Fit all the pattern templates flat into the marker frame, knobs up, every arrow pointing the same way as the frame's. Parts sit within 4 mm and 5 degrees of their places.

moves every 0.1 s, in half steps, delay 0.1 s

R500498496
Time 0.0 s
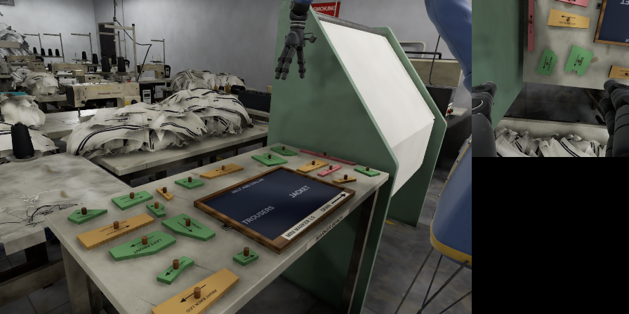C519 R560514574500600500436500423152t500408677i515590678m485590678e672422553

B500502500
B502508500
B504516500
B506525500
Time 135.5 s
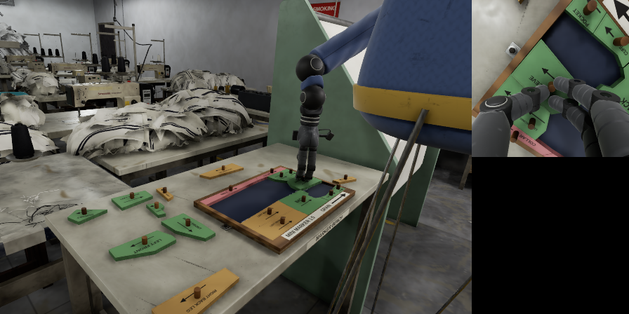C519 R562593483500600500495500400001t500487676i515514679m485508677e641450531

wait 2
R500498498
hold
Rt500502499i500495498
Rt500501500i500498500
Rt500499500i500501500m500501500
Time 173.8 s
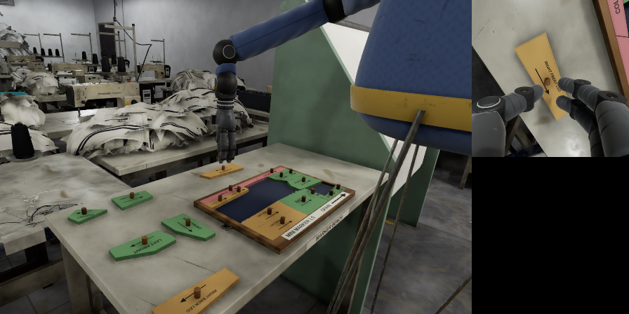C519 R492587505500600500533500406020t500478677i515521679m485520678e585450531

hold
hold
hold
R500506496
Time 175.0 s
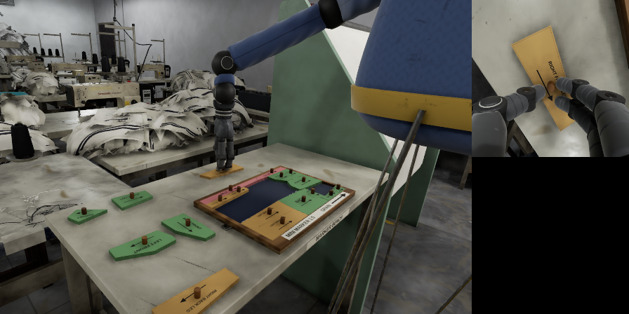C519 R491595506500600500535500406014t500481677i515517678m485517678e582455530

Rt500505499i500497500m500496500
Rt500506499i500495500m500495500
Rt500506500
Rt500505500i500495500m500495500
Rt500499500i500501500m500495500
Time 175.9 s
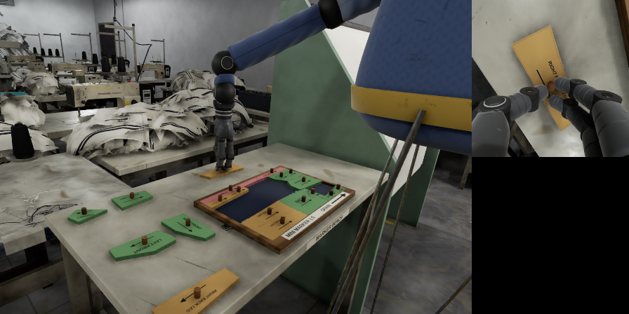C519 R491595506500600500535500406003t500486677i515514678m485508678e582455530

R500492496e496494500
R500484496i500494498
R500470498
R502460498t500503499
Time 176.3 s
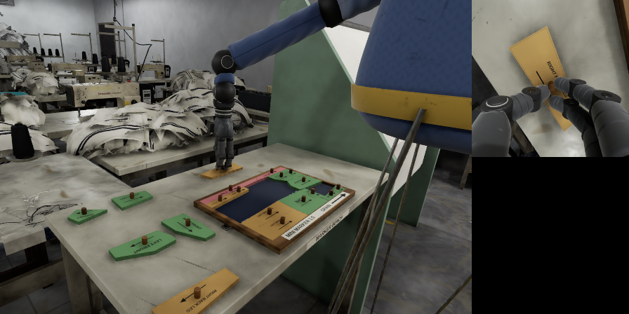C519 R491594506499600500535500406001t500488677i515515679m485509677e582453530

R502458496
R502466496
R500478498
hold
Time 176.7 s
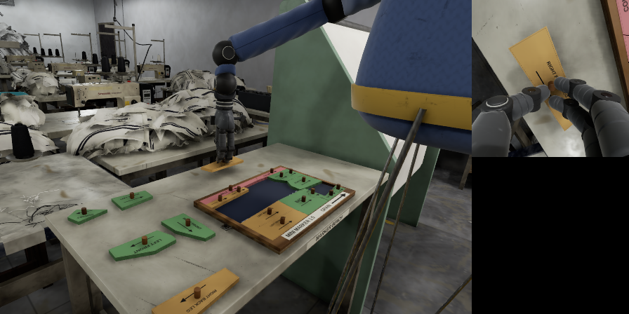C519 R491587506499600500535501406001t500488677i515514679m485508677e584450531

hold
hold
R500484494500496498500
R503472488500490500500
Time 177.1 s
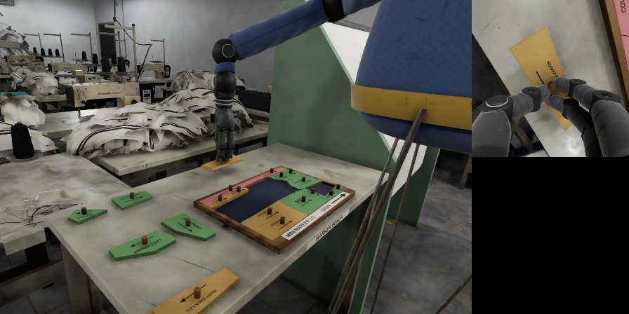C519 R491586506500600500535500406001t500488677i515514679m485508677e584449531

R508470478500478500500
R512478471500470500500
R510486467500464500500e492488499
R510494467500462500500e492488499
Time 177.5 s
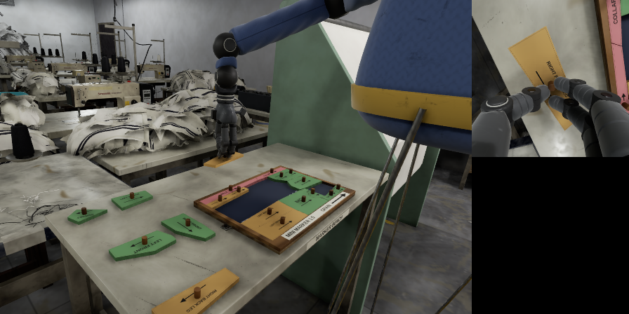C519 R493581502500600500548500412001t500488677i515514679m485508677e585446531

R510496467500462498500
R512496467500462498500
R512496465500462500500
R512498467500462500500
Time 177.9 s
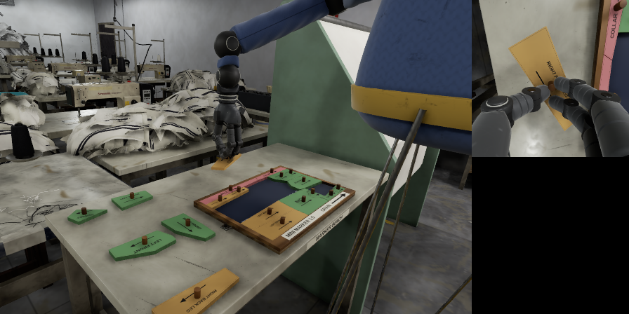C519 R495580495500600500571500429001t500488677i515514679m485508677e583444531

R512498467500462500500
R510496467500462500500
R512496465500462500500e494490500
R512498465500462500500
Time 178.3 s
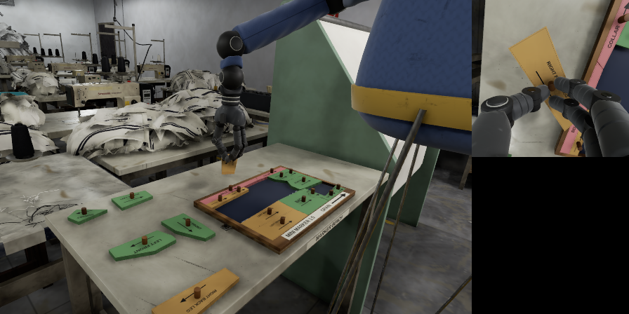C519 R497581489500600500588500452001t500488677i515514679m485508677e582443531

R512498465500462500500
R510496467500462500500
R512496467500462500500
R512498465500464500500
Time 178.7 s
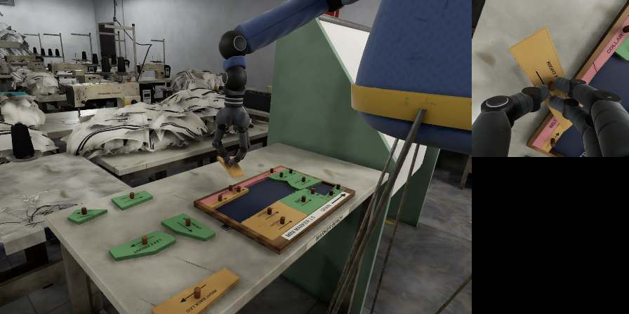C519 R500580482500600500598500479001t500488677i515514679m485508677e580441531

R512498465498462500500
R510496467500462498500
R510496467500462500500e484492495
R510496465500462500500
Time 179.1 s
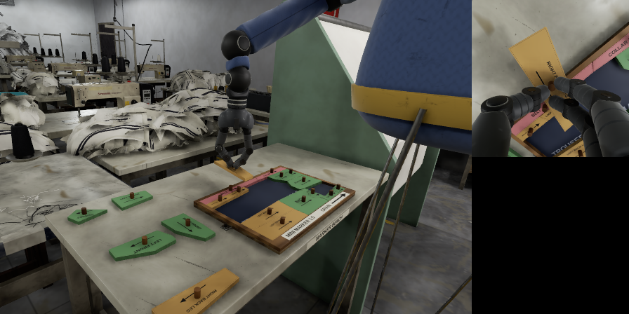C519 R502581475500600500600500508001t500488677i515514679m485508677e578441530

R512496467500462500500
R512498465500462500500
R512498465500462500500
R512498467500464500500
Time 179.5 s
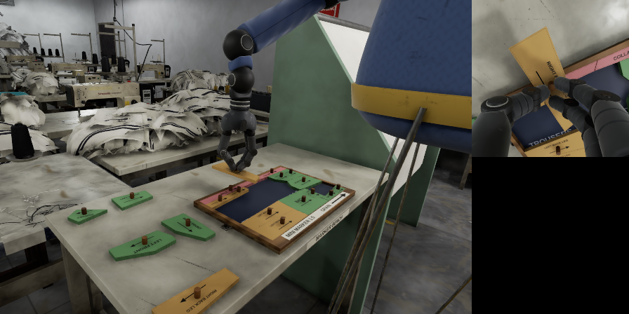C519 R505580468500600500593500536001t500488677i515514679m485508677e574439529

R512498467500462500500
R512498465500462500500e486494497
R512496465500462498500
R510496465500462498500
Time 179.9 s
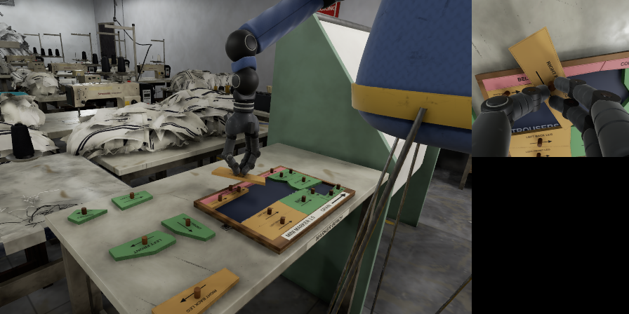C519 R507581461500600500580500561001t500488677i515514679m485508677e571439528

R510496467500462500500
R512498467500462500500
R512498467500464500500
R510498467500464500500
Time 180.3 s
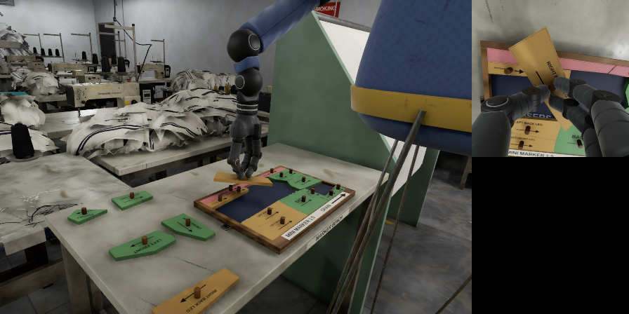C519 R510581454500600500559500581001t500488677i515514679m485508677e566438527

R510496465500462500500
R512496465500462500500e482496493
R512498465500462500500e482498493
R512498467500462500500e484498495
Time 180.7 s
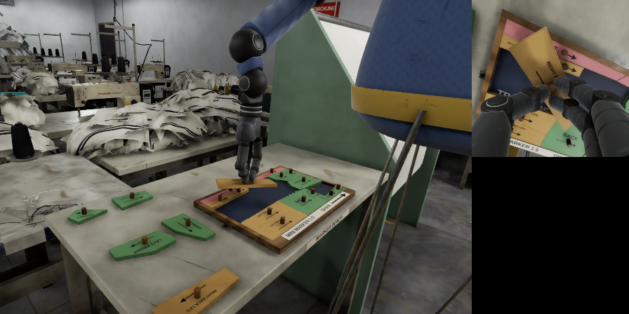C519 R512581447500600500534500594001t500488677i515514679m485508677e562438525

R512498467500462500500
R510496467500462500500
R512496465500462500500
R512498465500462498500
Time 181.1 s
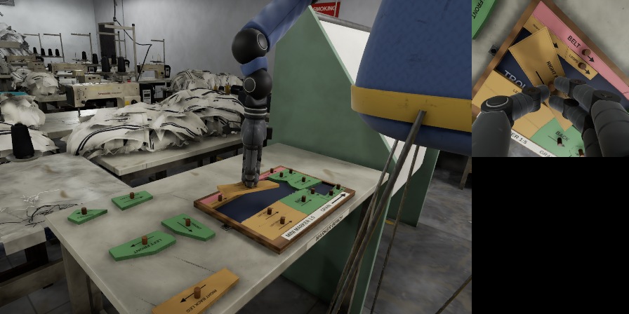C519 R514581441500600500506500600001t500488677i515514679m485508677e556438523

R510500467500464498500
R510506469500466500500
R510524477500476500500e488520493
R507538486500486500500e494530494
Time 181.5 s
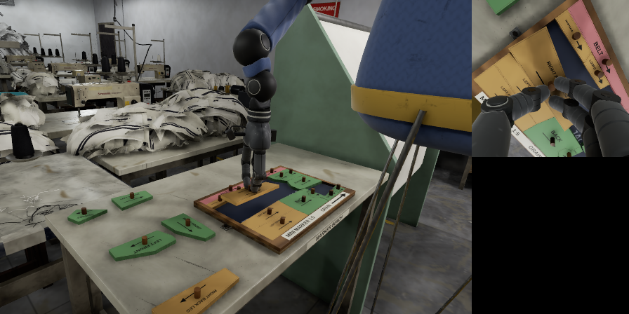C519 R517581434500600500479500598001t500488677i515514679m485508677e551440520

R503534492e502528498
R500522496e506520500
R500508498
hold
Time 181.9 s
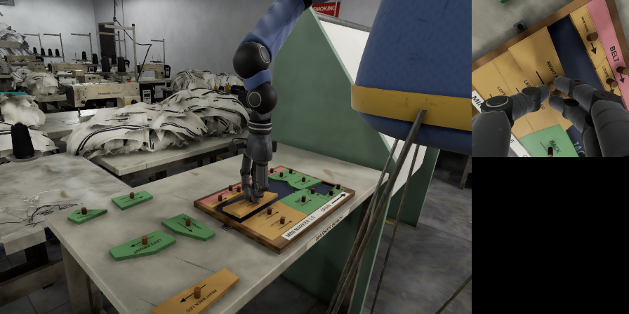C519 R517588433500600500473500596001t500488677i515514679m485508677e549445518

hold
R500498496
hold
R500504498
R500508498
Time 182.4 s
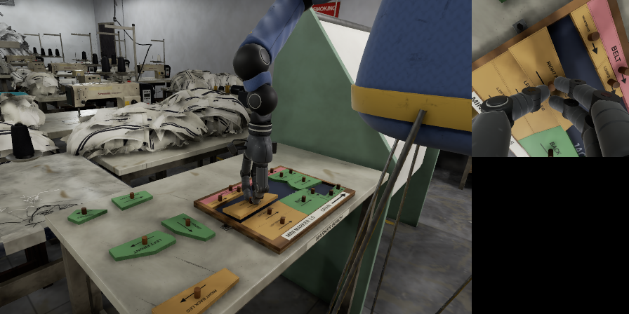C519 R518589432500600500473500596001t500488677i515514679m485508677e549445518

R500510498
R500510498
R500510496
R500508494
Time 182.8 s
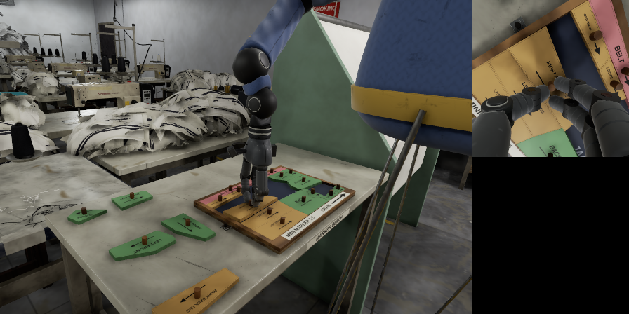C519 R518592433500600500473500596001t500488677i515514679m485508677e549447518

R501504492
R503502490i500493497
hold
hold
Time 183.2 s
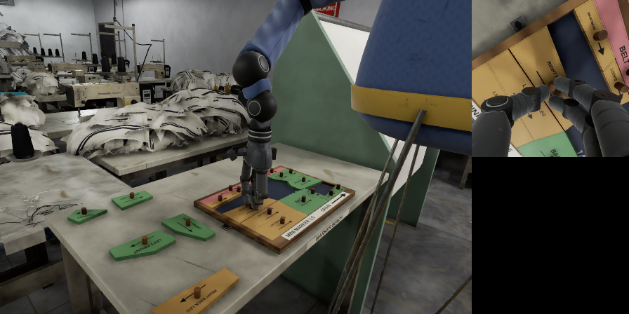C519 R518593432500600500473500596001t500488677i515514679m485508677e549449518

hold
Rt500501500i500497499
Rt500500501i500500501
Rt500498500i500501500m500502500
Rt500497500i500502500m500503500
Rt500496499i500503499m500505500
Rt500496499i500504499m500505500
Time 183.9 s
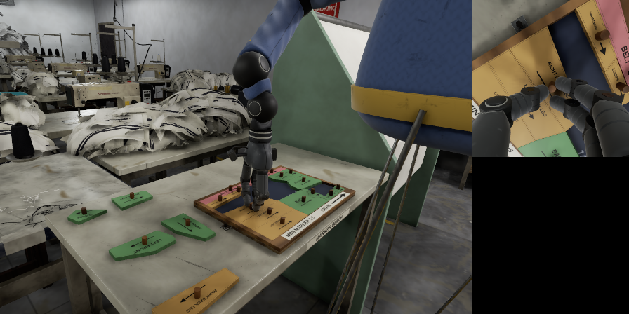C519 R518593431500600500473500596005t500486677i515517679m485510677e548449518

Rt500496500i500502500
Rt500498500i500499500m500503501
R500492496t500495500i500502500m500506501
R500480496m500506501
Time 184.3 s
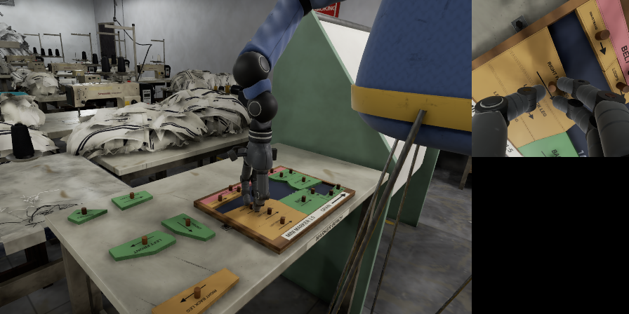C519 R518593431500600500473500596012t500482677i515519679m485515677e549449518

R497464488500498500500
R490448473500496500500i500501500
R481450451502492500500
R473470424502488500500e421488454
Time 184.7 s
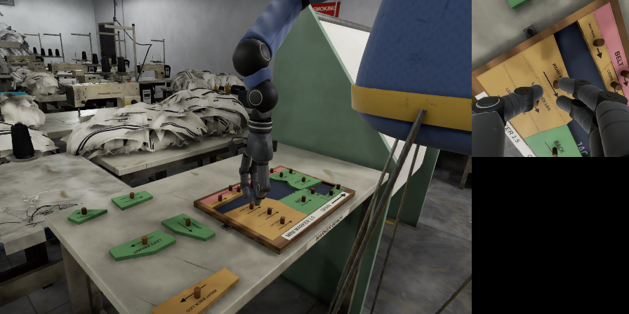C519 R516585428500600500471500596020t500478677i515521678m485520678e546445517

R468488408500486500500e410502440
R465496403500486498500
R467498403500486500500
R467498401500484500500
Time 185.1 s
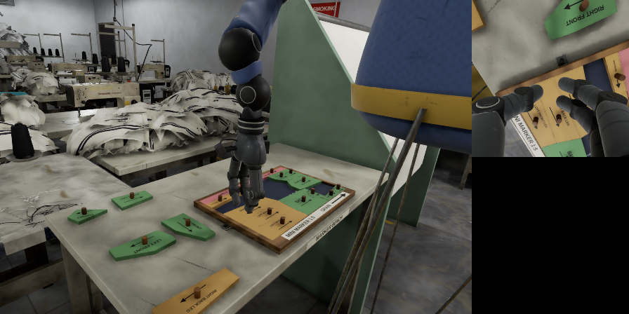C519 R509583409500600500461500592020t500478677i515521678m485520678e527444504

R467498401500484500500
R467498401500486500500
R467498403500486500500
R467498401500486500500
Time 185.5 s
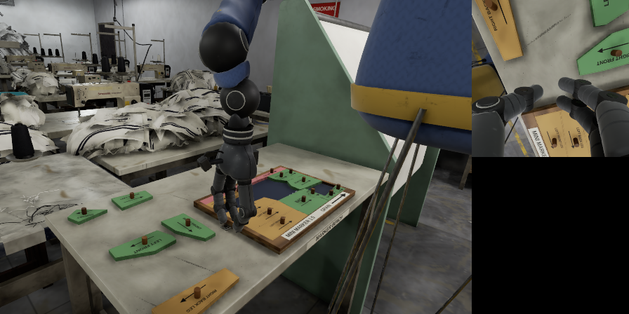C519 R502583388500600500451500587020t500478677i515521678m485520678e509448486

R465500401500486500500e440510416
R465500401500484502500e444508414
R466504405500484502500e453514421
R468516410500486500500e460522419
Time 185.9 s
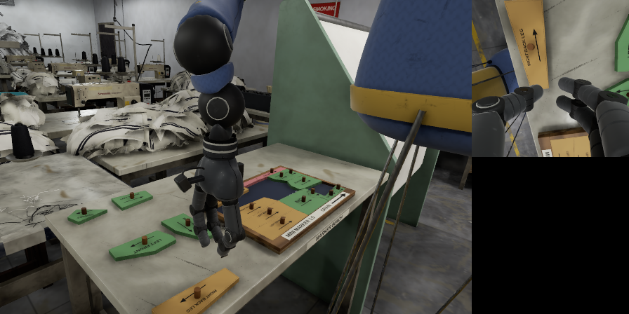C519 R494583367500600500441500581020t500478677i515521678m485520678e495451466

R475522426500490500500
R485520451500492500500
R494512476
hold
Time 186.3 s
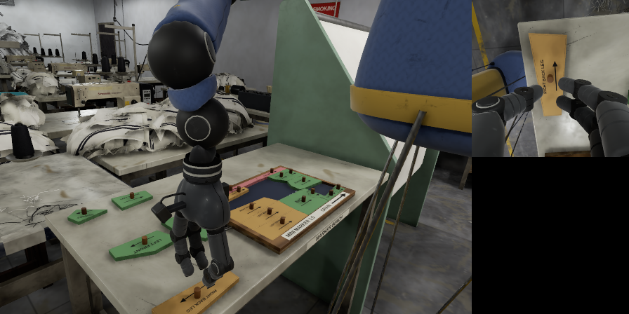C519 R489588354501600501435500576020t500478677i515521678m485520678e487455451

R502498498498500502500
hold
hold
hold
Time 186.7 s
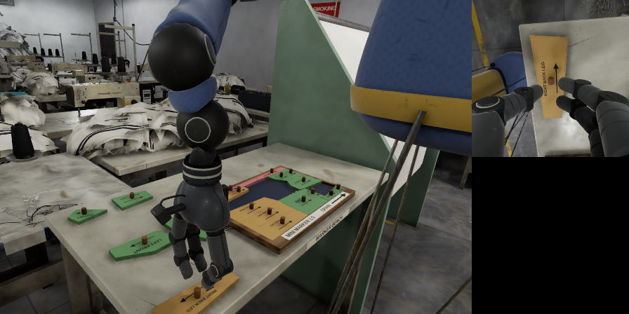C519 R489588354500600500435500576020t500478677i515521678m485520678e487456451

hold
R500500500
hold
hold
R502498498
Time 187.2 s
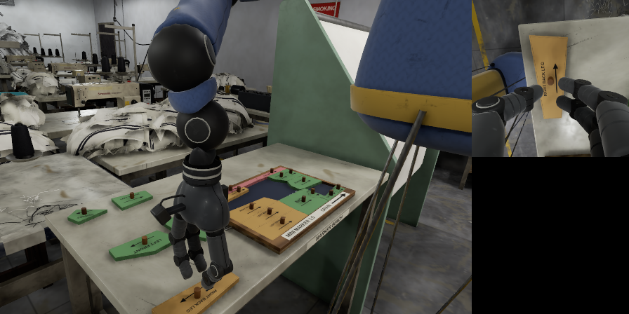C519 R489588354500600500435500576020t500478677i515521678m485520678e488456451

hold
R502500498
R500508498
R500516498t500504500i500496500m500497500
R502524498t500503499i500497499m500498499
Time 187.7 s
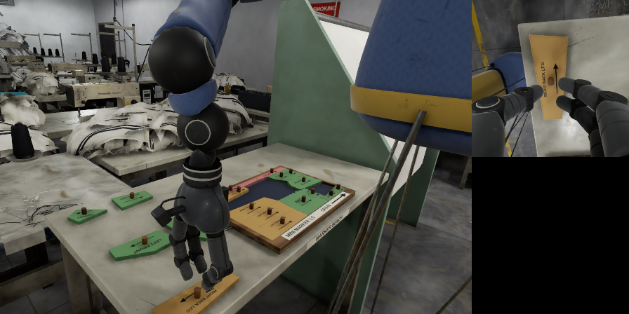C519 R489589354500600500435500576020t500478677i515521678m485520678e488457451

R502528498t500503500i500496500m500497500
R500522500t500502499i500498499
R500514500t500503499i500497499m500497499
R502506498t500501500i500499500m500499500
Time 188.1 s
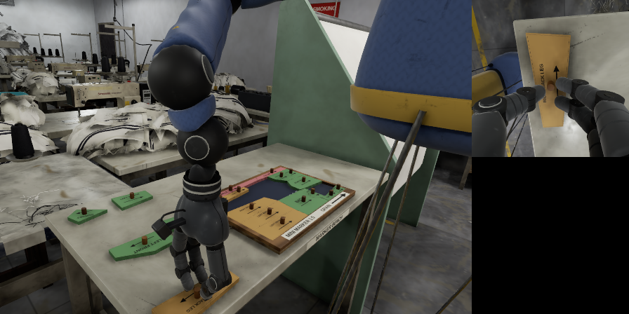C519 R489594354500600500435500576013t500482676i515517678m485517678e488461450

Rt500502499i500498499m500498499
Rt500498501i500501501m500501501
Rt500501500i500499500m500499500
Rt500501501i500499501m500498501
Rt500503501i500496500m500495500
Rt500503501i500496500
